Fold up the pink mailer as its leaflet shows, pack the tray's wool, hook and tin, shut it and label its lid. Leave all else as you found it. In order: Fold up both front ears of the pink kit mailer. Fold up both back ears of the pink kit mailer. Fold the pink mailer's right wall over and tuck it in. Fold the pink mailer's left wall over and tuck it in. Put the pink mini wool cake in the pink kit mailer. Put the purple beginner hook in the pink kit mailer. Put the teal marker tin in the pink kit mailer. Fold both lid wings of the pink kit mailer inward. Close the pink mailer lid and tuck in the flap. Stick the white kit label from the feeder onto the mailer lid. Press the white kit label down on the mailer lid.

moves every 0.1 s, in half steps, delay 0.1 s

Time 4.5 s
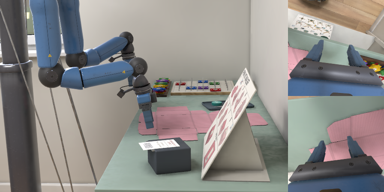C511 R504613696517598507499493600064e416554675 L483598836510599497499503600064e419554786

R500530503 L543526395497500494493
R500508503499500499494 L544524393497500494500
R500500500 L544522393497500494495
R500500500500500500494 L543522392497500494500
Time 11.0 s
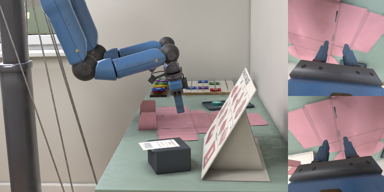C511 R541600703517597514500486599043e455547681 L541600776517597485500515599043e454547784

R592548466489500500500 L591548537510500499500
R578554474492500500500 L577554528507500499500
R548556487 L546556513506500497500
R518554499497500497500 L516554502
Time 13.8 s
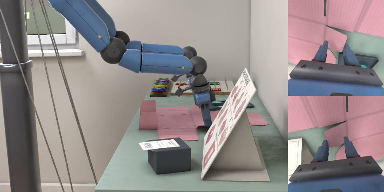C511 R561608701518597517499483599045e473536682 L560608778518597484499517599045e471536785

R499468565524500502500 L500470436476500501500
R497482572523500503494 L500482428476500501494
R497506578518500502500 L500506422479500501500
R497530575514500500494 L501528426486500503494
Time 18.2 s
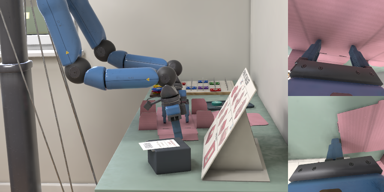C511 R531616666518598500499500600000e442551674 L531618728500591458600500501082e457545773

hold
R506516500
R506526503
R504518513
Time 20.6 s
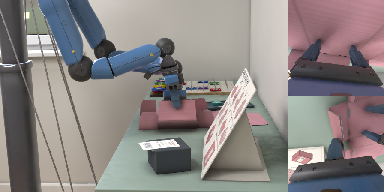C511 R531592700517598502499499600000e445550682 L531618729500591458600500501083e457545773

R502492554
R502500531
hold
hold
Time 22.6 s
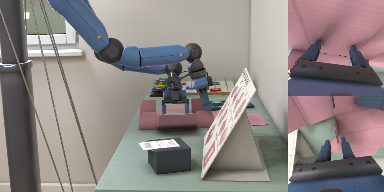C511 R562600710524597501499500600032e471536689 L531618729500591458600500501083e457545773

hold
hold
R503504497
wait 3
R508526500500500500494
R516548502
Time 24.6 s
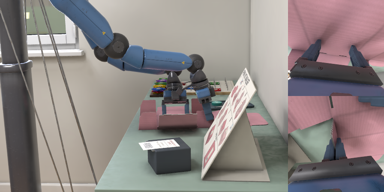C511 R564611711525597500499500600007e476532691 L531618729500591458600500501083e457545773

R489490497499500496500
R473478498500500492500
R458472496500500489500
R451474495499500487500
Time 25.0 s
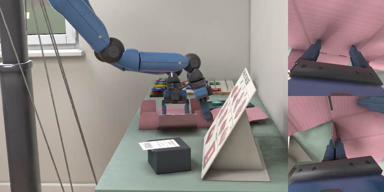C511 R561608711530595501499499600008e465541689 L531617728500591458600500500083e456545773

R448480498499498487500
R446486499499498487500
R445496501499498487500
R445506501499498487500
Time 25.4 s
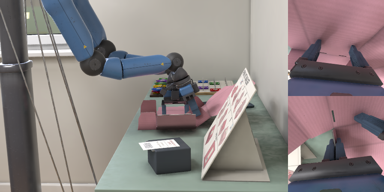C511 R549606710541591501500499600008e448549685 L531617728499591458600500499082e456545773

R446516502499498487500
R449526502497498489500 L499520501500496500503
R455534499499498490500 L499520501500496500503
R466536499499500493500
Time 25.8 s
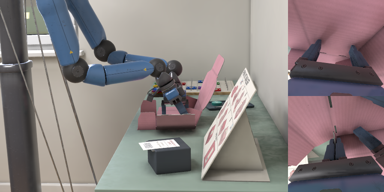C511 R539609710551586501499500600007e434553682 L531617728500590457600500499082e457545773

R480528500500500497500
hold
R501510499500500503497 L499520501
hold
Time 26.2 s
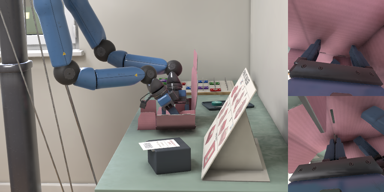C511 R535612711554584501499500600007e430553681 L531617728500590457600500500085e457545773

hold
hold
hold
R516492499500500508500
R530476499500500514505
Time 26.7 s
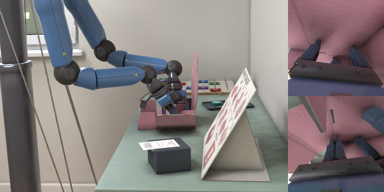C511 R536612710552585501499500600006e432553681 L531617728500590457600500500085e457545773

R545468501500500514500
R545470501500500514515
R537470501501500513500
R524466499500500511510
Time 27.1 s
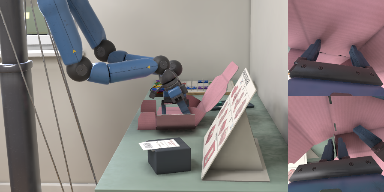C511 R544605711543590501499499600022e444550685 L531617728500590457600500500085e457545773

R501454499
R477442500500500500500
R435452499500500492500
R401468498500500483503
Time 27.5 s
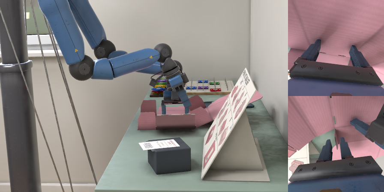C511 R538593710543590501499500600026e439552683 L531617728500590457600500500085e457545773

R381486495500500477500
R377498497499500476500
R377512497499500476500
R381522495500500475500
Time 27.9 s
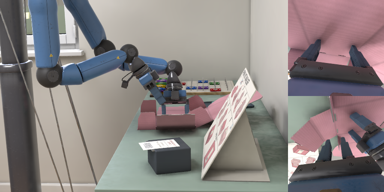C511 R511592710558581500499500600029e409554670 L531617728500590457600500500085e457545773

R387534495502500476500
R401542496500500480503
R451546498500500486500
R497546500
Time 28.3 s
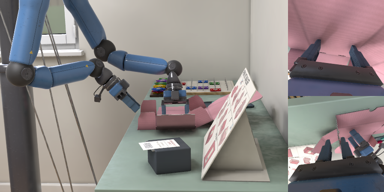C511 R491600709570571500499500600029e395548652 L531617728500590457600500500085e457545773

R511530500
hold
hold
R503502500500500500500
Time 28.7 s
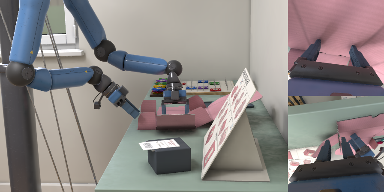C511 R492603709570571500499500600032e395548653 L531617728500590457600500500085e457545773

hold
hold
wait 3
R504498501
hold
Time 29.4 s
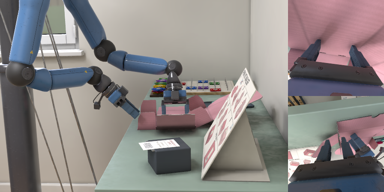C511 R492603709571571500499500600032e395548653 L531617728500590457600500500085e457545773

hold
hold
R521520502500500500494
R538536502
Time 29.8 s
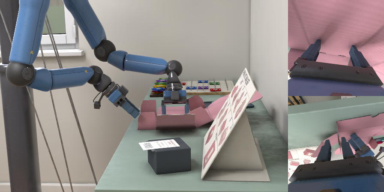C511 R494605709571571501499500600032e396549654 L531617728500590457600500500085e457545773

R540536503
R531530506
R518518505500500500494
hold
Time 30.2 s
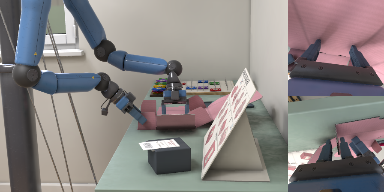C511 R500611710571570500499500600020e399551660 L531617728500590457600500500085e457545773

R503502500501500501494
hold
R503500500499500501495
hold
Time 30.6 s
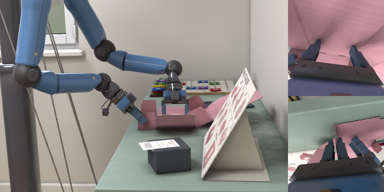C511 R500611710571571501499500600010e399551660 L531617728500590457600500500085e457545773

R503502500500500500497
hold
R501502496
R504500496497498503500
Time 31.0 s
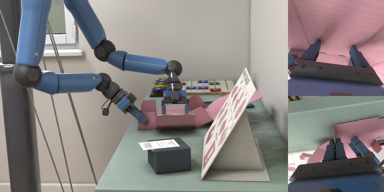C511 R500611711571571501500499600008e399551660 L531617728500590457600500500085e457545773

R518488496497498511497
R535474496498500521504
R554468498498500527500
R565472501500498528500
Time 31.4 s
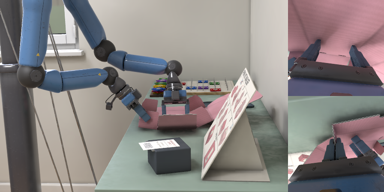C511 R506607710559581500499500600008e404553667 L532617728501590457600500502084e457545773

R569484503500500528500
R571500501500502528500
R569516503501500530500
R565530501501500530500
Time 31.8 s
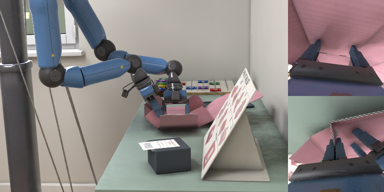C511 R519605710539592501498500600008e424554678 L532617728501590457600500502084e457544773

R554542501500502525500
R541546499498502521500
R521536499
R506522500500500503500
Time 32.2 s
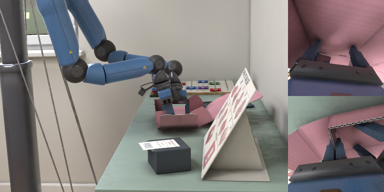C511 R528611710524597500499500600008e439552683 L532617728501590457600500502084e457545773

hold
hold
L494496508
L498470518
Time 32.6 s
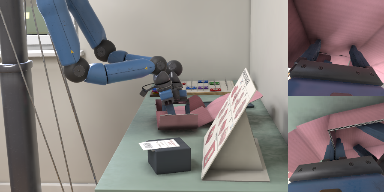C511 R528611711525597501498500600007e439552683 L531617728500591458600501501085e456545773

L518442536507500502500
L532434559513500504503
R494510500500502500500 L545436576515500504500
L555442589520502506506
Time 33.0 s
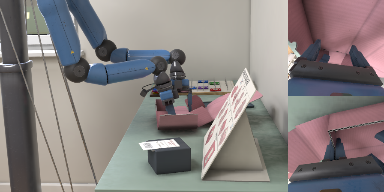C511 R528612711525597500499500600007e439552683 L537604740498594465600502501085e460543776

L559452596521502507500
L562464599521502507503
L558480597521500507500
L551496587520500506500
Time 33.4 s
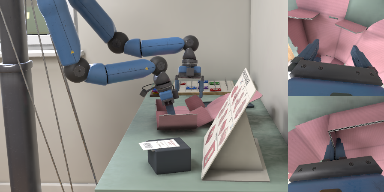C511 R528612711524597500499500600007e439552683 L550596761493598479600508501093e475534779

L530522557514500503500
L510540524507500502500
L499532504
hold
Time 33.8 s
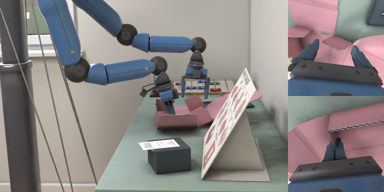C511 R528612711524597500499500600007e439552683 L554602769490598486599510501093e481528781

hold
hold
hold
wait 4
L484496498503500497500
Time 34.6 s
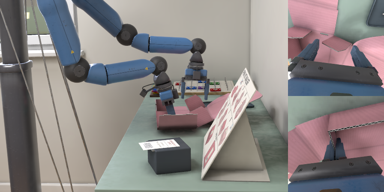C511 R528612711524597500499500600007e439552683 L554602769491599486600510501093e481528781

L465492498506500494500
L453488498507502490500
R496508499500500500500 L452486499507502487500
L448490501507500490500
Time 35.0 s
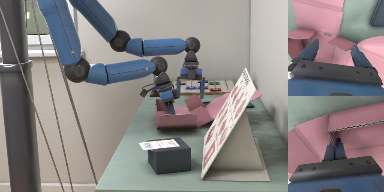C511 R528612711524597500499500600007e439552683 L546600769497599490600503501094e467540780

L446496499504500493495
L449506499501500499500
L449514499500500503494
L453524498500500506500
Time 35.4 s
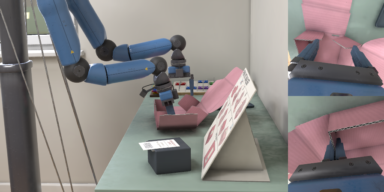C511 R528612711524597501499500600007e439552683 L536598769503600493600497501094e453547780

L460532499498500510494
L475530500
L487528501500500511494
hold
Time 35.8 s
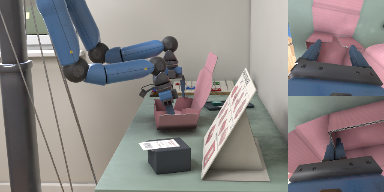C511 R528612711525597501499500600007e439552683 L529599768503600492600497501076e449548781

L499522501500500508495
hold
hold
R500508500499500501513
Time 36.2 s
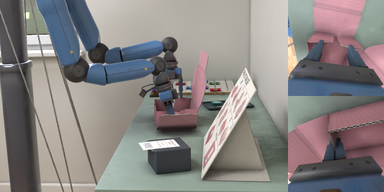C511 R528612711525597501499500600007e439552683 L529600768502600493600498501069e449549781

L501520501
hold
hold
hold
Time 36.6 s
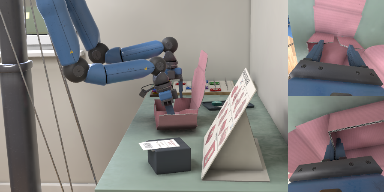C511 R528612711525597500499500600011e439552683 L529600768502600493600498501069e449548781

hold
R500488500
R494462500
R494430497507500502500
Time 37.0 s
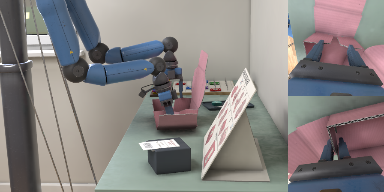C511 R527610710524597500499500600020e438552683 L529599768502600493600499501070e450548781

R500406489517500503500
R509406469527498505495
R517426442534498506500
R521456418537498506493
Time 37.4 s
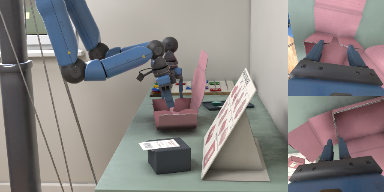C511 R526591705523596515498485599019e438552679 L529599768501600492600499501070e450548781

R521484404535500505500
R520510397531500506500
R519528396527498505500
R516548410523498503497
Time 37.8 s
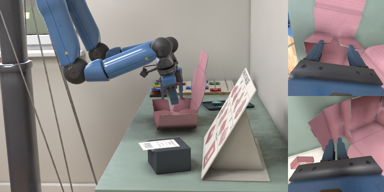C511 R530588684518590539499460592013e443551671 L529599768501600493600499501070e450548781

R512570441517500503500
R507578479508500503500
R507568513
R504546524500502500500
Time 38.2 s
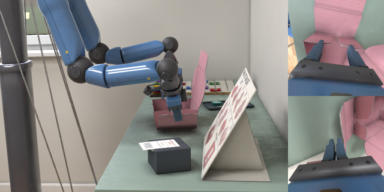C511 R531603674517585550499450586010e446550668 L529599768501600493600499501070e450548781

R501522516
hold
hold
R506502500
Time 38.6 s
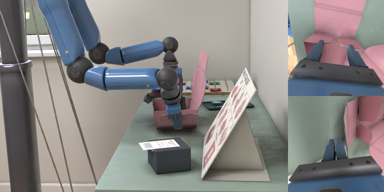C511 R531607676517585550499450586010e445550669 L529599768501600493600499501070e450548781

L501520501500500506494
L500520500
hold
L499520501
L499520501499500504494
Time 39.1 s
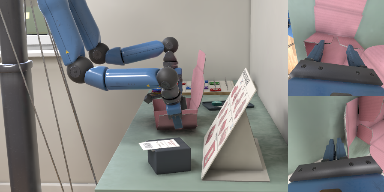C511 R532607676517585550499450586010e445550668 L529600768501600493600499501063e450548781

L501518501500500503494
L501516501500498503494
L501514501500498503494
L501514501500500503494
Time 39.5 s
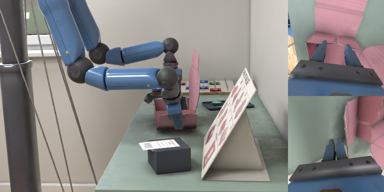C511 R532607676517585550499450586010e445550668 L529601768500600493600500501050e450548781

L501512501500500503494
L501510501499500501496
hold
hold
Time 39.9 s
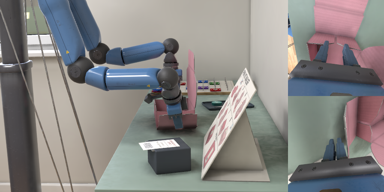C511 R532607676517585550499450586010e445550668 L529601768500600492600500501042e450548781

hold
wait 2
R501504521497496500500 L500508500501500501500
R501504541494494500512
R501490547496496501500
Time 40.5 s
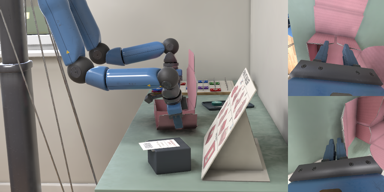C511 R532607681516586548497452587010e445550670 L529601768500600493600500501042e450548781

R501474541500498500531
R499470540506498500500
R499474540514500500540
R499484545517500500528
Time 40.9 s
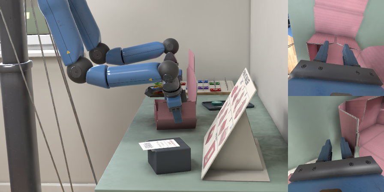C511 R532601690516584552497448585042e444551672 L529601768500600493600500501042e450548780

R499494548516500502516
R498502547511502500500
R499504540504502496500
R499504537499502496500
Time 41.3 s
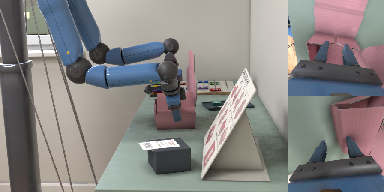C511 R531600699517579559497441581058e442551673 L529601768500600493600500501042e450548780

R499504537494504494497
R499502537489504494500
R499500537485504493500
R499498537482504493500
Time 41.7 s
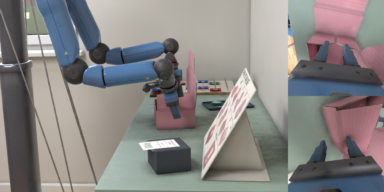C511 R531600707522582553497447585058e438552676 L529601768500600493600500501042e450548780

R499496537480504491493
R499506537478504491500
R501516535473504490500
R505528523463504485500
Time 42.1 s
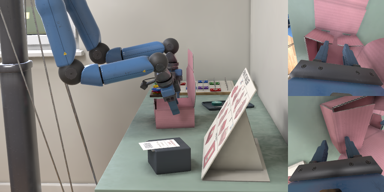C511 R531600714530588538496462592050e435553679 L529601768500600493600500501043e450548780

R510534510454504484494
R514536500452504482500
R516536490455502482494
R516534485465502484500
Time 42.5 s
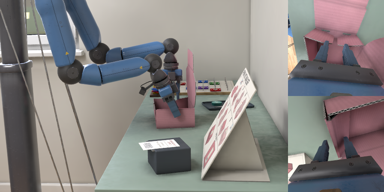C511 R533607715542590507495494600039e434553682 L529601769500600493600500501042e450548781

R512534483473500487497
R509536480482500490500
R503538477487500493500
R500526480489500497500
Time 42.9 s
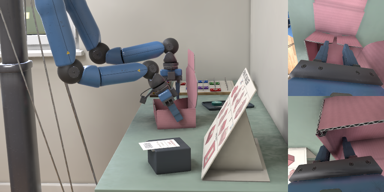C511 R534612713550586496496508600038e433553683 L529601769500600493600500501042e450548781

R502506487494500500494
R503500489
R502500490497502500494
R500500494
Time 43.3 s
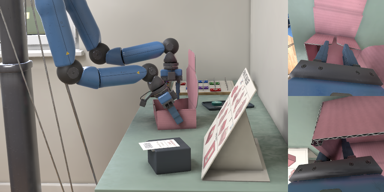C511 R534612712550586495496509600031e432553682 L529601768500600493600500501042e450548780

R501500496496500501494
hold
R501502496496502501494
R501500496500502500500
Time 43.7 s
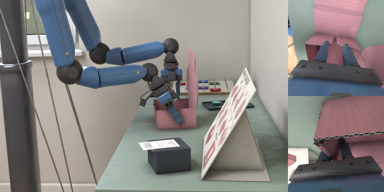C511 R534612711550586495496508600026e432553682 L529601768500600493600500501042e450548780

R501498496503500500500
R503496497504500501494
R501496499506502500500
R501496496506502500494
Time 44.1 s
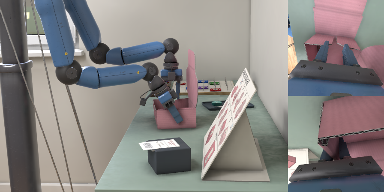C511 R534611711550587500495503600020e431553681 L529601768500600493600500501042e450548781

R501496496506500500500
R501498499503500500494
hold
R501500499500502500494
